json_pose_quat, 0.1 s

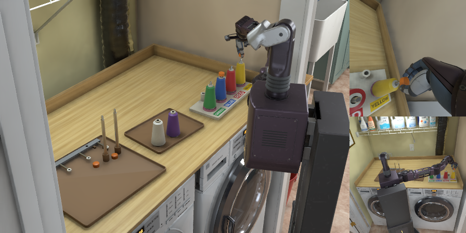R 187 -799 174, -15 -8 -99, 25 -97 4, 16, tips 12 24 104, 20 53 105, 4 53 105, -8 36 47, -18 35 43. Base. Camera 107 1213 1054, 16 -84 -52, -98 -19 0
{"arm": {"position": [0.187, -0.799, 0.174], "rotation": [0.029, 0.989, 0.122, -0.080], "gripper": 0.016, "thumb": [0.012, 0.024, 0.104], "index": [0.020, 0.053, 0.105], "middle": [0.004, 0.053, 0.105], "ring": [-0.008, 0.036, 0.047], "little": [-0.018, 0.035, 0.043]}, "base": [0.000, 0.000, 0.000]}

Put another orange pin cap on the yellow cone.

{"arm": {"position": [0.186, -0.802, 0.173], "rotation": [0.033, 0.989, 0.121, -0.083], "gripper": 0.001, "thumb": [0.013, 0.038, 0.100], "index": [0.019, 0.047, 0.103], "middle": [0.004, 0.046, 0.102], "ring": [-0.009, 0.036, 0.046]}}
